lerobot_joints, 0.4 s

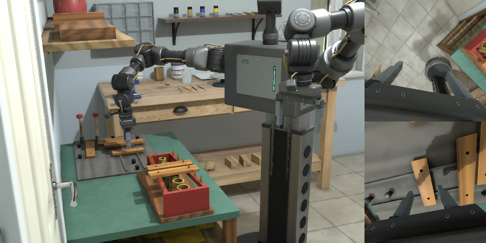R joints 103 75 -125 103 -67 -2 -33, 398 -548 71, 0 0 -100, -50 -87 0, 60. L joints -38 140 43 100 -76 35 138, 499 389 364, 0 0 -100, 0 -100 0, 110. Torso joints 724. Base. Camera 1559 967 740, -68 -67 -29, -70 72 -3
{"right_j1.pos": 102.7, "right_j2.pos": 74.7, "right_j3.pos": -125.2, "right_j4.pos": 102.7, "right_j5.pos": -67.0, "right_j6.pos": -1.8, "right_j7.pos": -33.5, "right_grip.pos": 55, "left_j1.pos": -37.6, "left_j2.pos": 139.8, "left_j3.pos": 43.0, "left_j4.pos": 100.3, "left_j5.pos": -75.6, "left_j6.pos": 35.4, "left_j7.pos": 138.4, "left_grip.pos": 100, "t1.pos": 723.5, "forward.pos": 0.0, "left.pos": 0.0, "turn_left.pos": 0.0}

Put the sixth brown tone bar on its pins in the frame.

{"right_j1.pos": 98.7, "right_j2.pos": 74.9, "right_j3.pos": -121.2, "right_j4.pos": 102.1, "right_j5.pos": -67.3, "right_j6.pos": -2.8, "right_j7.pos": -34.0, "right_grip.pos": 55, "left_j1.pos": -37.7, "left_j2.pos": 139.7, "left_j3.pos": 43.0, "left_j4.pos": 100.3, "left_j5.pos": -75.5, "left_j6.pos": 35.2, "left_j7.pos": 138.4, "left_grip.pos": 100, "t1.pos": 724.5, "forward.pos": -0.1, "left.pos": 0.0, "turn_left.pos": 0.0}
